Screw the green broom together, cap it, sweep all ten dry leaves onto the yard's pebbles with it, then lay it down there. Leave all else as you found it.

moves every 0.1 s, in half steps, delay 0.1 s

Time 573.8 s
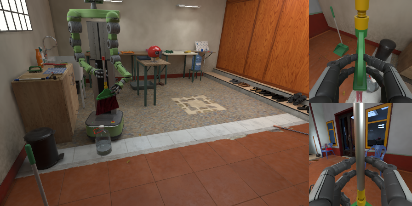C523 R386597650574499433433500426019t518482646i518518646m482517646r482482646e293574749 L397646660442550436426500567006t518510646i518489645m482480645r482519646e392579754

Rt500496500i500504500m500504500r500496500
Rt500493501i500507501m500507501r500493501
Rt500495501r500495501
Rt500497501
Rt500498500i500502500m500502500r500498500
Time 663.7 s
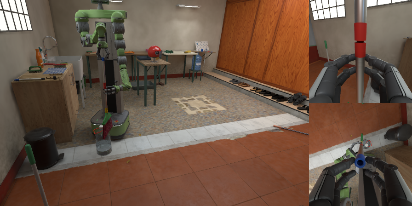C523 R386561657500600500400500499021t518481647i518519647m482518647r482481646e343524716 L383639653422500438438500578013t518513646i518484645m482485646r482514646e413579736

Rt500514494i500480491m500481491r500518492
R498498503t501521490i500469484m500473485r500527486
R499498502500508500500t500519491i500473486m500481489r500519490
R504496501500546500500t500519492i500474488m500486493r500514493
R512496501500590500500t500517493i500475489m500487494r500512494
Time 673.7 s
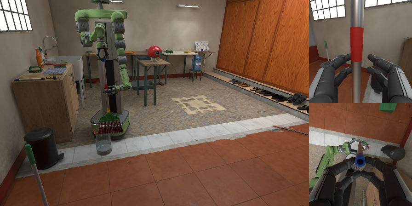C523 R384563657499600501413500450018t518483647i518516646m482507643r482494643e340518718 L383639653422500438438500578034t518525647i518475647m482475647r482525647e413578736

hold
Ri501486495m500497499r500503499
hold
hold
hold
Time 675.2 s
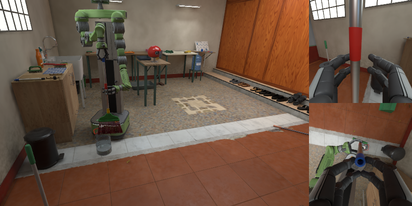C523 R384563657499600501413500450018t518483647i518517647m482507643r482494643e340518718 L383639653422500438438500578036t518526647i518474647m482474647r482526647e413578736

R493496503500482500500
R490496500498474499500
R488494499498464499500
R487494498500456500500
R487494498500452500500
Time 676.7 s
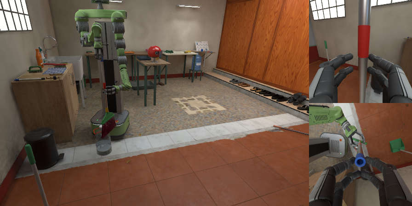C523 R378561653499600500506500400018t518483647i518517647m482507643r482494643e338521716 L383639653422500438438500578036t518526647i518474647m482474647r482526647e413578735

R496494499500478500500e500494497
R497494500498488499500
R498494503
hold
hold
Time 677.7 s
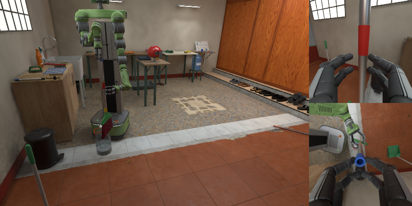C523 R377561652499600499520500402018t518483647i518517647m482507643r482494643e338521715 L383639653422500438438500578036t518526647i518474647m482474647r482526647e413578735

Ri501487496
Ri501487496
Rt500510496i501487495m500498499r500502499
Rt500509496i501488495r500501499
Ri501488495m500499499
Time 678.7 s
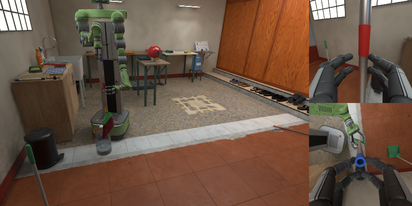C523 R377561652499600499520500402018t518483647i518517647m482507643r482494643e338521715 L383639653422500438438500578036t518526647i518474647m482474647r482526647e413578735

Ri501485494
Ri501485494
Ri501485494
Ri501485494m500496498
Ri502485494
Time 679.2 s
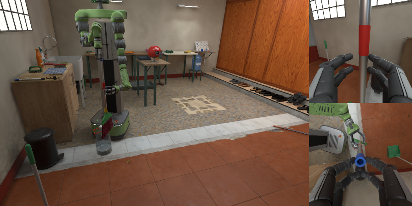C523 R377561652499600499520500402018t518483647i518517647m482507643r482494643e338521715 L383639653422500438438500578036t518526647i518474647m482474647r482526647e413578735

Ri502485494
Ri502485494
Ri502485494
Ri502485494
Ri502485494
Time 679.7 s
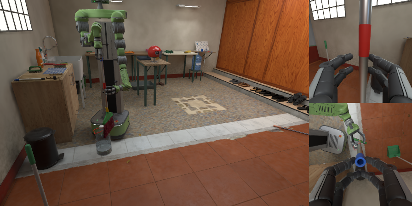C523 R377561652499600499520500402018t518483647i518517647m482507643r482494643e338521715 L383639653422500438438500578036t518526647i518474647m482474647r482526647e413578735

Ri502485494
Ri502485494
Ri502485494
Ri502485494
Ri502485494
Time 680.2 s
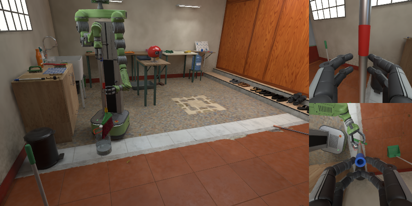C523 R377561652499600499520500402018t518483647i518517647m482507643r482494643e338521715 L383639653422500438438500578036t518526647i518474647m482474647r482526647e413578735

Ri502485494
Ri502485494
Ri502485494
Ri502485494
Ri502485494
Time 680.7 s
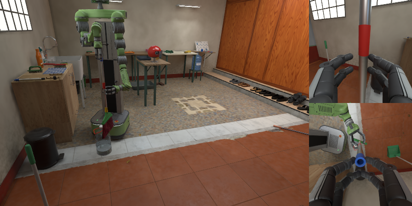C523 R377561652499600499520500402018t518483647i518517647m482507643r482494643e338521715 L383639653422500438438500578036t518526647i518474647m482474647r482526647e413578735

Ri502485494
Ri502485494
Ri502485494
Ri502485494
Ri502485494
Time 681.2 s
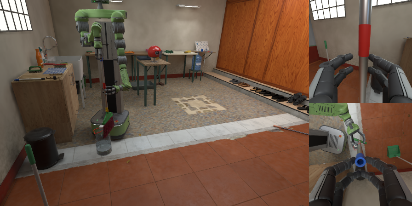C523 R377561652499600499520500402018t518483647i518517647m482507643r482494643e338521715 L383639653422500438438500578036t518526647i518474647m482474647r482526647e413578735

Ri502485494
Ri502485494
Ri502485494
Ri502485494
Ri502485494
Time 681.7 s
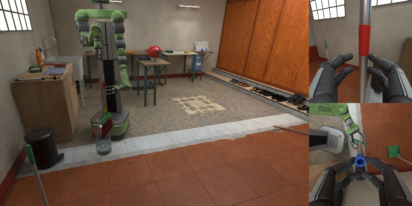C523 R377561652499600499520500402018t518483647i518517647m482507643r482494643e338521715 L383639653422500438438500578036t518526647i518474647m482474647r482526647e413578735

Ri502485494 L498496503t500499500i500501500m500502500r500498500
Ri502485494 L496496509t500493498i500510497m500511497r500489497
Ri502485494 L493496513t500497500i500503500m500503500r500497500
Ri502485494 Lt500494499i500508498m500508498r500492498
Ri502485494 Lt500502501i500497501m500497501r500503501
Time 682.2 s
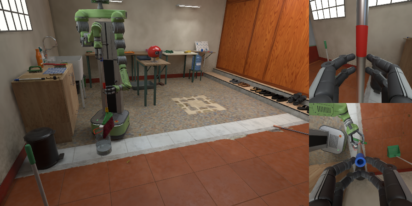C523 R377561652499600499520500402018t518483647i518517647m482507643r482494643e338521715 L382639654422500438438500578027t518521646i518479646m482480646r482520646e412578737

Ri502485494 Lt500501501i500499501m500499501r500501501
Ri502485494 Lt500497501i500502501m500503501r500497501
Ri502485494 Lm500504500r500496500
Ri502485494 Lt500494500i500504500m500505500r500495500
Ri502485494 Lt500494500i500504500m500505500r500500499
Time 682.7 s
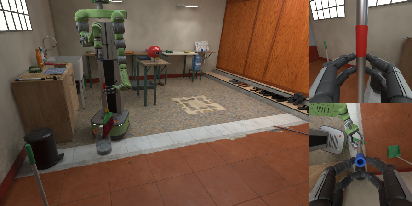C523 R377561652499600499520500402018t518483647i518517647m482507643r482494643e338521715 L382639654422500438438500578020t518518647i518482646m482483647r482518647e412578737

Ri502485494 Lt500494500i500504500m500501500r500501500
Ri502485494 Lt500498499i500501500m500502499r500498500
Ri502485494 Lt500488494i500516493m500518492r500483493
Ri502485494 Lt500478489i500529485m500532484r500470485
Ri502485494 Lt500473485i500536479m500537478r500465479
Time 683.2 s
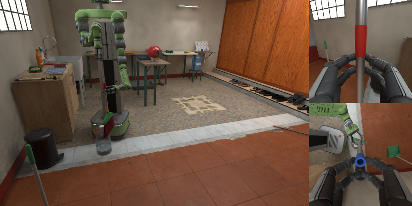C523 R377561652499600499520500402018t518483647i518517647m482507643r482494643e338521715 L382639654422500438438500578013t518514646i518485646m482486646r482514645e412578737

Ri502485494 Lt500478488i500529483m500528483r500473484
Ri502484494 Lt500482489i500525485m500527483r500473484
Ri502484494m500495498r500505498 Lt500507504i500491505m500492504r500509505
Ri502483494 Lt500503504i500496505m500497504r500504505
Ri502483494 Lt500501503r500502504
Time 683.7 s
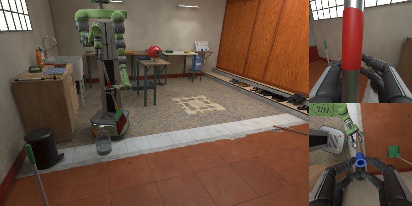C523 R377561652499600500520500402018t518484646i518517647m482507643r482494643e338521715 L382639654422500438438500578000t518508645i518493644m482493644r482508644e412578737

Ri502484494 Lt500497501i500501502m500501502r500498502
Ri502484494 Lt500496500i500499500m500499500r500495500
Ri502484494m500496498 Lt500492496i500509496m500508496r500491496
Ri502484494r500504498 Lt500484490i500523487m500522487r500478487
Ri503485494 Lt500478485i500534478m500533478r500469477
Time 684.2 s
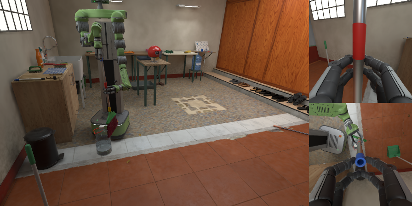C523 R377561652499600499520500402018t518483646i518517647m482507643r482494643e338521715 L382639654422500438438500578000t518504646i518492646m482493646r482505646e412578737

Ri503485494 Lt500476485i500535477m500535477r500467476
Ri503485494 Lt500477486
Ri503484494 Lr500468478
Ri503484494
Ri503484494 Lt500478487i500532479m500532479r500470479
Ri503484494 Lt500491496i500515493m500515493r500486493
Ri503484494 Lt500504501i500497501m500497501r500503501
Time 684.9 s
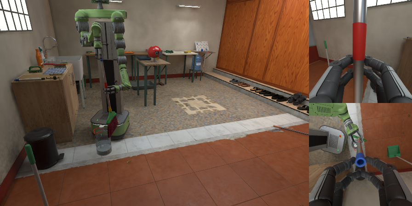C523 R377561652499600499520500402018t518483646i518517647m482507643r482494643e338521715 L382639654422500438438500578000t518504645i518494645m482495645r482504645e412578737

Ri503484493 Lt500509501i500492501m500491501r500509501
Ri503484493 Lt500514501i500486501m500486501r500514501
Ri503484494 Lt500516501i500484501m500484501r500516501
Ri503484494 Li500489500
Ri503484494m500495498r500505498 Li500494500m500494500
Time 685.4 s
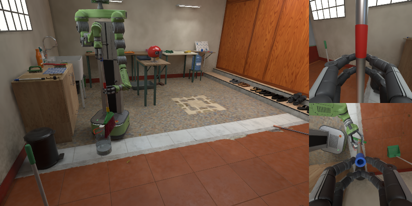C523 R377561652499600499520500402018t518483646i518517647m482507643r482494643e338521715 L382639654422500438438500578021t518518647i518482647m482482646r482518647e412578737

Ri503484494
Ri503484494
Ri503484494
Ri503484494
Ri503484494
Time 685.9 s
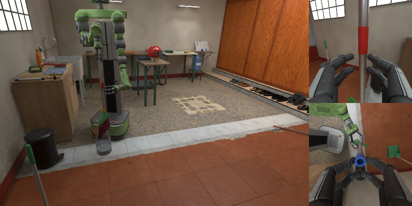C523 R377561652499600499520500402018t518483647i518517647m482507643r482494643e338521715 L382639654422500438438500578032t518524647i518476646m482476646r482524647e412578737

Ri503484494
Ri503484494r500504498
Ri503484494
Ri503484494
Ri503484494
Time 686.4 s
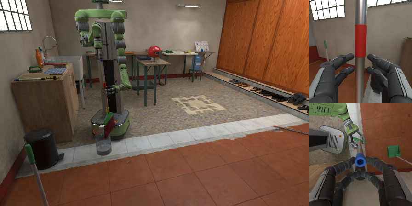C523 R377561652499600499520500402018t518483646i518517647m482507643r482494643e338521715 L382639654422500438438500578032t518524647i518476646m482476646r482524647e412578737

Ri503484494
Ri503484494
Ri503484494
Ri503484494
Ri503484494
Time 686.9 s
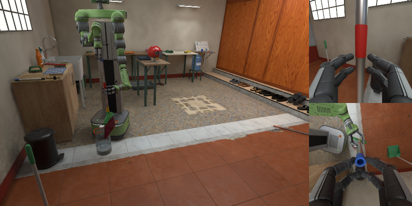C523 R377561652499600499520500402018t518483646i518517647m482507643r482494643e338521715 L382639654422500438438500578032t518524647i518476646m482476646r482524647e412578737

Ri503484494
Ri503484494
Ri503484494
Ri503484494
Ri503484494
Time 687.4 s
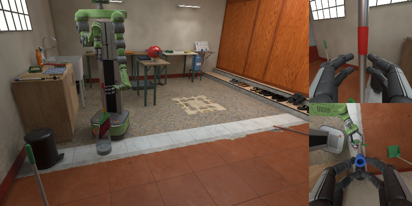C523 R377561652499600499520500402018t518483647i518517647m482507643r482494643e338521715 L382639654422500438438500578032t518524647i518476646m482476646r482524647e412578737

Ri503484494
Ri503484494
Ri503484494
Ri503484494
Ri503484494
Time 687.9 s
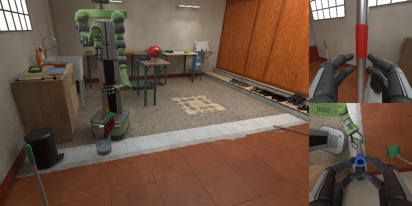C523 R377561652499600499520500402018t518483646i518517647m482507643r482494643e338521715 L382639654422500438438500578032t518524647i518476646m482476646r482524647e412578737

Ri503484493
Ri503484493
Ri503484494
Ri503484494r500505498
Ri503484494
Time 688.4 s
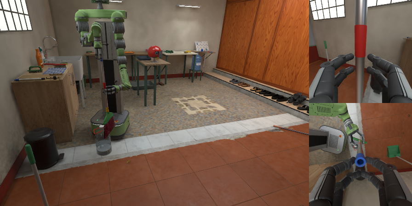C523 R377561652499600499520500402018t518483647i518517647m482507643r482494643e338521715 L382639654422500438438500578032t518524647i518476646m482476646r482524647e412578737

Ri503484494
Ri503484494
Ri503484494
Ri503484494
Ri503484494
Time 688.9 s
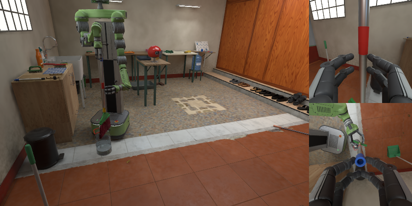C523 R377561652499600499520500402018t518483646i518517647m482507643r482494643e338521715 L382639654422500438438500578032t518524647i518476646m482476646r482524647e412578737

Ri503484494
Ri503484494
Ri504484494
Ri504484494
Ri504484494
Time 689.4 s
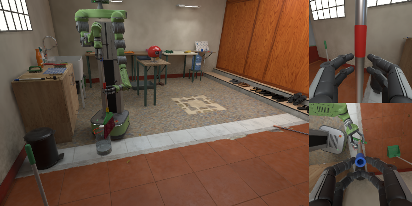C523 R377561652499600499520500402018t518483646i518517647m482507643r482494643e338521715 L382639654422500438438500578032t518524647i518476646m482476646r482524647e412578737

Ri504484494
Ri504484494
Ri504484494
Ri504484494
Ri504484494
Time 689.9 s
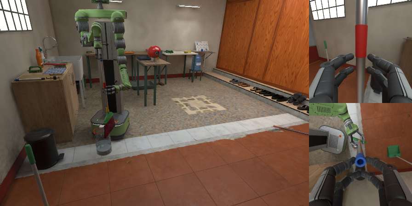C523 R377561652499600499520500402018t518483646i518517647m482507643r482494643e338521715 L382639654422500438438500578032t518524647i518476646m482476646r482524647e412578737

Ri504484494
Ri504484494
Ri504484494
Ri504484494
Ri504484494
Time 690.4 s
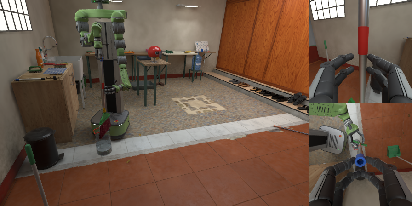C523 R377561652499600499520500402018t518483646i518517647m482507643r482494643e338521715 L382639654422500438438500578032t518524647i518476646m482476646r482524647e412578737

Ri504484494
Ri504484494
Ri504484494
Ri504484494
Ri504484494
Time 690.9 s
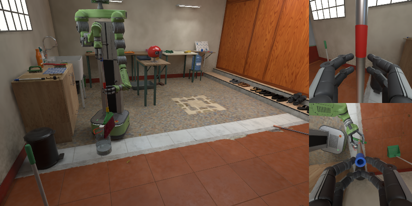C523 R377561652499600499520500402018t518483646i518517647m482507643r482494643e338521715 L382639654422500438438500578032t518524647i518476646m482476646r482524647e412578737

Ri504484494
Ri504484494
Ri504484494
Ri504484494
Ri504484494
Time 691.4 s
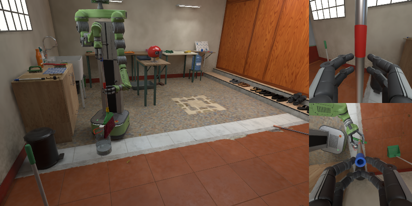C523 R377561652499600499520500402018t518483646i518517647m482507643r482494643e338521715 L382639654422500438438500578032t518524647i518476646m482476646r482524647e412578737

Ri504484494
Ri504484494
Ri504484494
Ri504484494
Ri504484494
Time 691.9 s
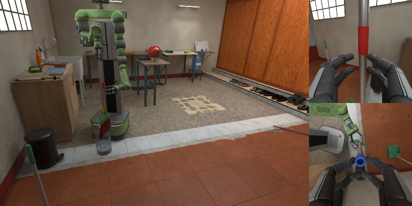C523 R377561652499600499520500402018t518483646i518517647m482507643r482494643e338521715 L382639654422500438438500578032t518524647i518476646m482476646r482524647e412578737

Ri504484494
Ri504484494
Ri504484494
Ri504484494
Ri504484494
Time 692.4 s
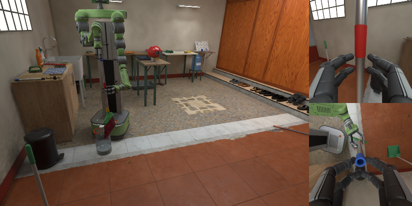C523 R377561652499600499520500402018t518483646i518517647m482507643r482494643e338521715 L382639654422500438438500578032t518524647i518476646m482476646r482524647e412578737

Ri504484494
Ri504484494
Ri504484494
Ri504484494
Ri504484494
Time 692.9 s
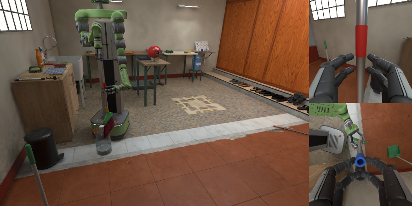C523 R377561652499600499520500402018t518483646i518517647m482507643r482494643e338521715 L382639654422500438438500578032t518524647i518476646m482476646r482524647e412578737

Ri504484494
Ri504484494
Ri504484494
Ri504484494
Ri504484494
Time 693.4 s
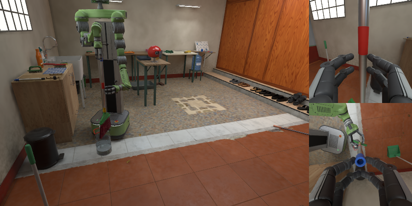C523 R377561652499600499520500402018t518483646i518517647m482507643r482494643e338521715 L382639654422500438438500578032t518524647i518476646m482476646r482524647e412578737

Ri504484494
Ri504484494
Ri504484494
Ri504484494
Ri504484494
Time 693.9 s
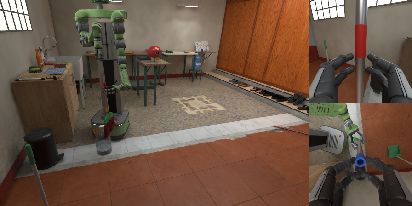C523 R377561652499600499520500402018t518483646i518517647m482507643r482494643e338521715 L382639654422500438438500578032t518524647i518476646m482476646r482524647e412578737

Ri504484493
Ri504484493
Ri504484494
Ri504484494
Ri504484494
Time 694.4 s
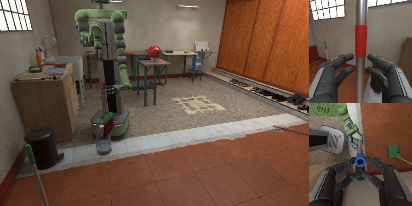C523 R377561652499600499520500402018t518483646i518517647m482507643r482494643e338521715 L382639654422500438438500578032t518524647i518476646m482476646r482524647e412578737

Ri504483494
Ri504484494
Ri504483494
Ri505484493
Ri505484493
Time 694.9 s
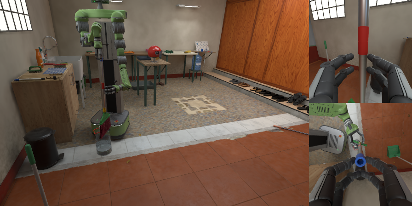C523 R377561652499600499520500402018t518483646i518517647m482507643r482494643e338521715 L382639654422500438438500578032t518524647i518476646m482476646r482524647e412578737

Ri505484493
Ri505484494
Ri505483494
Ri505483494
Ri505483494
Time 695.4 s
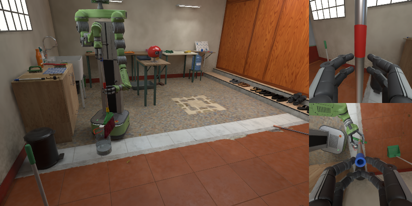C523 R377561652499600499520500402018t518483646i518517647m482507643r482494643e338521715 L382639654422500438438500578032t518524647i518476646m482476646r482524647e412578737

Ri505483493
Ri505484493
Ri505484493
Ri505484494
Ri505484494
